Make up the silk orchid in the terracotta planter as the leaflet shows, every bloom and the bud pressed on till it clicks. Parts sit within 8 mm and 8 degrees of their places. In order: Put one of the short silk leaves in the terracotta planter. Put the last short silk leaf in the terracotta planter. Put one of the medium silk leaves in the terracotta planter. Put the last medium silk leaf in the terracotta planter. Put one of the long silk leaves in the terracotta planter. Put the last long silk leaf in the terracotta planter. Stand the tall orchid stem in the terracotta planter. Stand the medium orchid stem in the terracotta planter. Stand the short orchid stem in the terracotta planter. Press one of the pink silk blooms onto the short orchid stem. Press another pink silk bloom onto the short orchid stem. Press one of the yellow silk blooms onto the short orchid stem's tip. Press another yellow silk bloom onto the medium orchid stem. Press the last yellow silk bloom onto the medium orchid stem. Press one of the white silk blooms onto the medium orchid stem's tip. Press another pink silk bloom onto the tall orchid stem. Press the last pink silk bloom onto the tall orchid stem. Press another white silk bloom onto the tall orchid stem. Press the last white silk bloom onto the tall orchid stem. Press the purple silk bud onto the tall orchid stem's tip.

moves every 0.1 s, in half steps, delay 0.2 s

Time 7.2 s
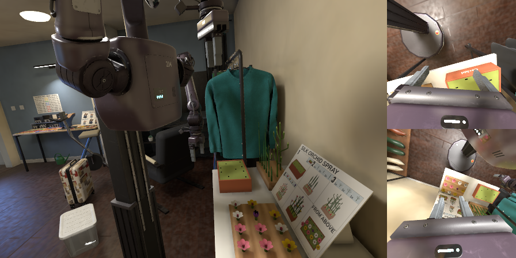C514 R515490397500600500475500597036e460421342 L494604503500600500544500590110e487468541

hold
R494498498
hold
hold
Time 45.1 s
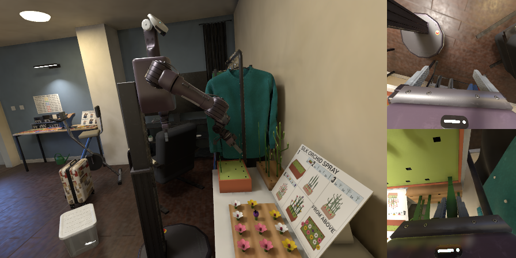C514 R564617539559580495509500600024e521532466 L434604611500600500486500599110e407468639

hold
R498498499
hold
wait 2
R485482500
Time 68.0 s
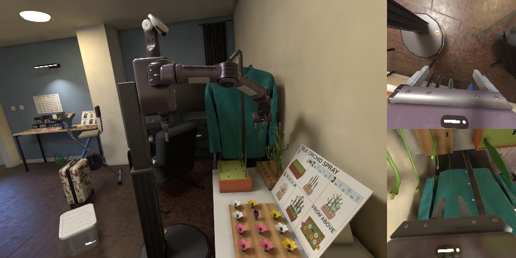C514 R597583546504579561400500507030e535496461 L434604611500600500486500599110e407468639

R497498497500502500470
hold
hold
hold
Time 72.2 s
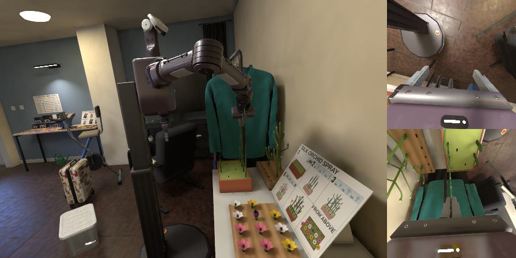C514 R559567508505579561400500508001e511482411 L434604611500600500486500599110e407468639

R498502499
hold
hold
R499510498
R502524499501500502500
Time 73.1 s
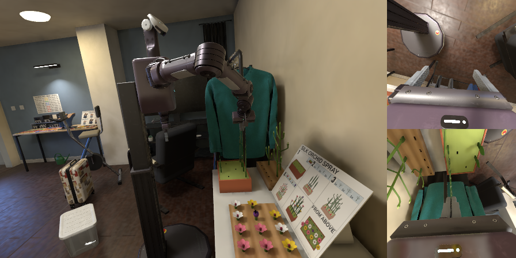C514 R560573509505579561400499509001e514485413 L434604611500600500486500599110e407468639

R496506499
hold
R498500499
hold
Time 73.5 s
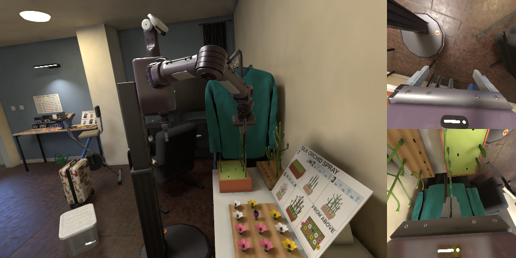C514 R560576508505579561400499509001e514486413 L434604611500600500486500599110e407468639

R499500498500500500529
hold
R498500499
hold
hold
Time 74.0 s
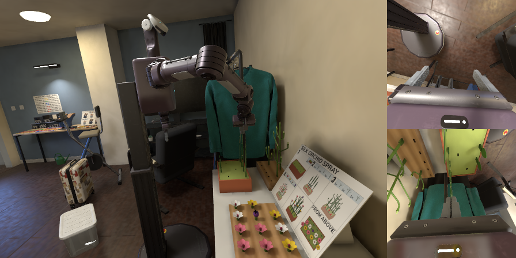C514 R560576508505579561400499509001e514486413 L434604611500600500486500599110e407468639

hold
hold
hold
R497484488
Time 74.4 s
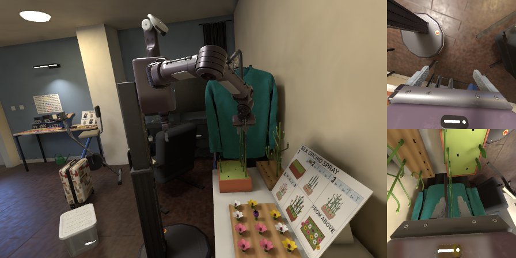C514 R560576508505579561400499509030e514486413 L434604611500600500486500599110e407468639

R497468476e483480484
R502452462500502500500
R509442456500504500500
R527442461498508501500
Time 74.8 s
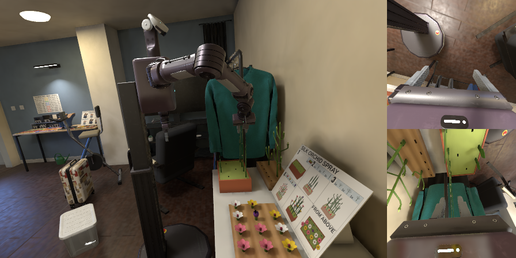C514 R560572505505579561400499509030e510483410 L434604611500600500486500599110e407468639

R548450472496514501504
R573464486496520501500
R591474500494524502500
R596484509494526502500e546484545
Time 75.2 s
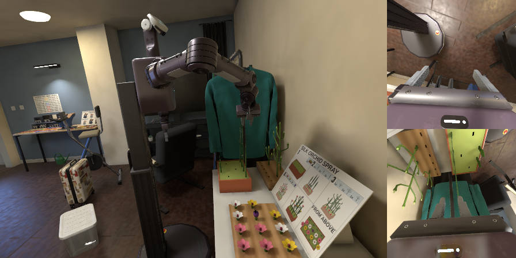C514 R568560497510580559402499518030e508480409 L434604611500600500486500599110e407468639

R595490513494528500500e547486551
R596496515494528500500e553496562
R593504520494526502500e552500567
R590514525496522501500e553510579
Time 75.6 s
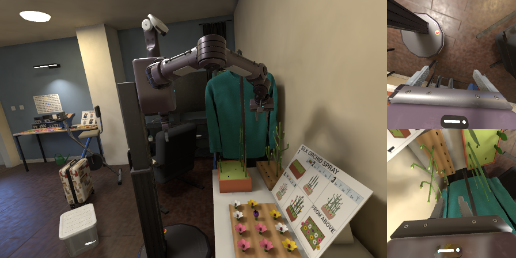C514 R590557500521582553407499537034e519477420 L435604611500600500486500599110e407468639

R582524527496518501500e547516578
R566532527498514499500
R544536525498510499500
R523528516
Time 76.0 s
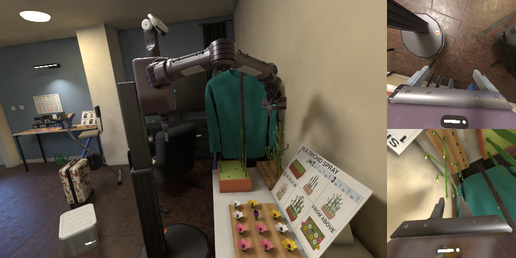C514 R610561506527584546414499551034e529481437 L434604611500600500486500599110e407468639

R509520510
R501510502
hold
hold
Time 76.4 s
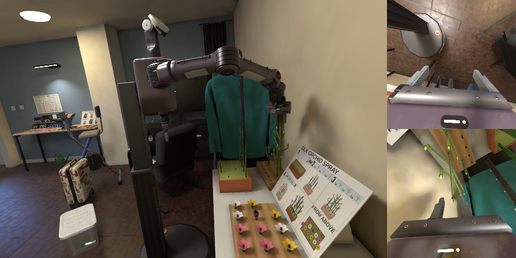C514 R615567510528585545416500554034e532484442 L434604611500600500486500599110e407468639

hold
hold
R501510504
R504520507
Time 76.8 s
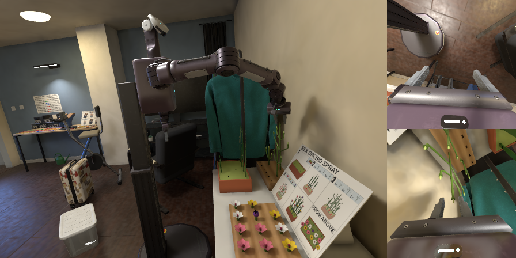C514 R615567510528585545416500554034e532484442 L434604611500600500486500599110e407468639

R505526511
R507526510
R504522507
R502512506
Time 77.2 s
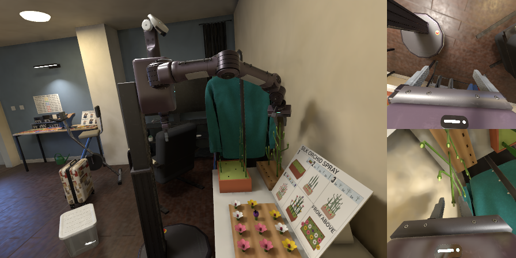C514 R617573512528585545416500554034e533488446 L434604611500600500486500599110e407468639

R500506500
hold
hold
R498498499500500500466
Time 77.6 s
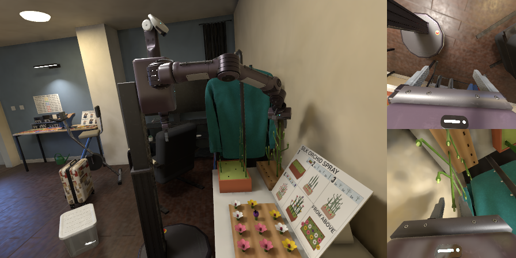C514 R617575513528585545416500554034e533489448 L434604611500600500486500599110e407468639

hold
hold
hold
hold
hold
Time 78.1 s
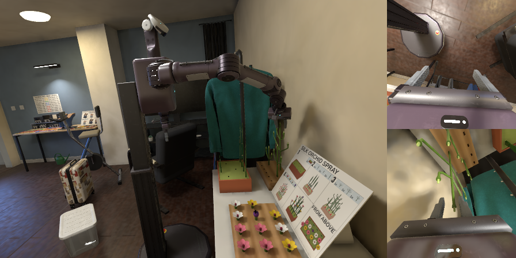C514 R617575513528585545416500554022e534489448 L434604611500600500486500599110e407468639

hold
hold
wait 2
R497476497
R497454497
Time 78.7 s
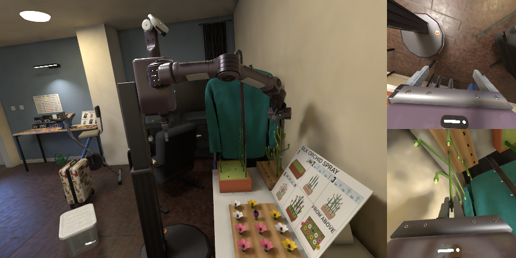C514 R617575513528585545416500554009e534489448 L434604611500600500486500599110e407468639

R497440497
R495432497502500499500e496462493
R487416491503500497500
R475406486507500496500
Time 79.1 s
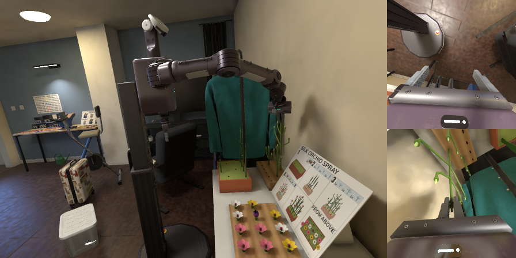C514 R617563513529584545416500554009e533482445 L434604611500600500486500599110e407468639

R464404477513500494500
R457404471516500491500
R450408468516500489500e451478422
R444412470514500492500e447480428
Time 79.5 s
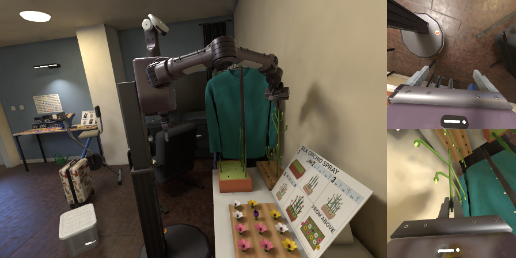C514 R611542509533579552416500554009e525475430 L434604611500600500486500599110e407468639

R438418472513498494500e444486433
R434422473509496495500
R428428472503496497500
R421434470498494501500
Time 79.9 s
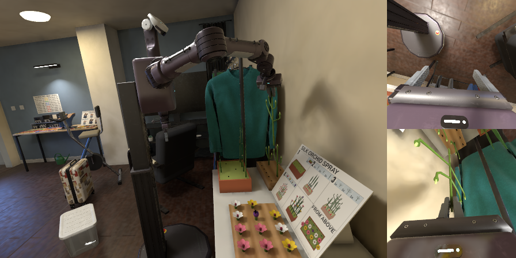C514 R597523502537572559415500553009e512471414 L434604611500600500486500599110e407468639

R416440467495492504500
R412446468493492506500
R407452470490492507500
R404460475488492508500e464490481
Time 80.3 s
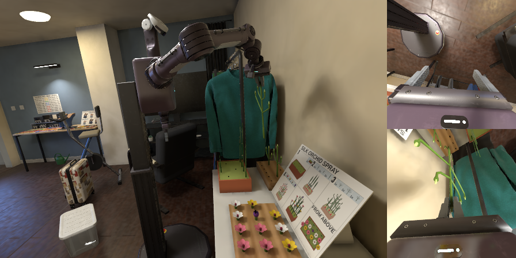C514 R579510495534574558413500549009e501470405 L434604611500600500486500599110e407468639

R407476488488494508500e472488487
R418496502488496508500e484492494
R434520523490498507500e501494502
R449542539491502507500e513492509
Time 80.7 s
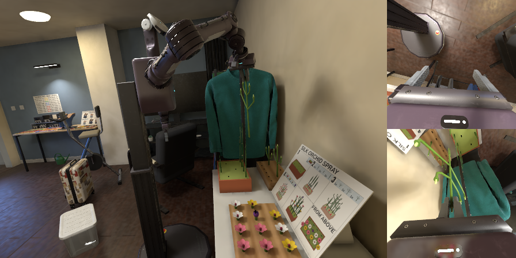C514 R560504493528580552411501546009e494469401 L434604611500600500486500599110e407468639

R465562553493506506500
R475576561497506503500
R485584558498506501500
R491588550498508501500
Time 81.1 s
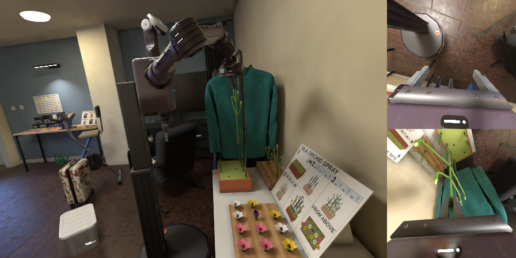C514 R551520506526584547413500549009e499467405 L434604611500600500486500599110e407468639

R493592543500508500500e547510535
R495592535e539514529
R498584521500502500500
R499572511500502500500
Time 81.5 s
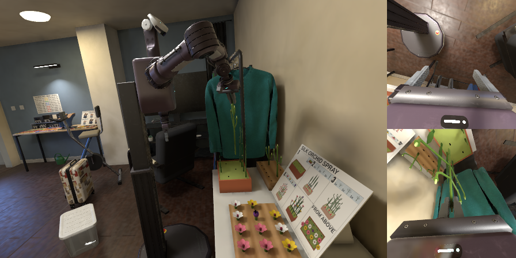C514 R550540515528585545415500553009e509469412 L434604611500600500486500599110e407468639

R499554504
R499534498
R497514497
hold
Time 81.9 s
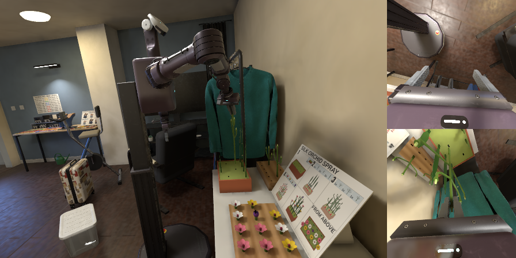C514 R551551516528585545415500553009e513474414 L434604611500600500486500599110e407468639

R498498499
hold
hold
hold
hold
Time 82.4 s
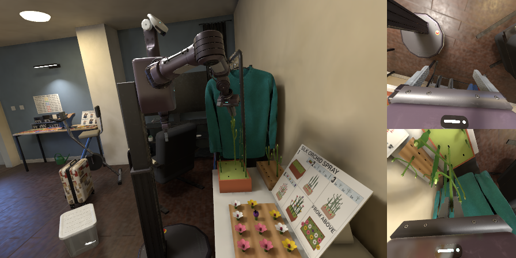C514 R551551516528585545415500553009e513474414 L434604611500600500486500599110e407468639

R497512497
R498526494
R499528496
R497524497e506506507
R498522499e505502505
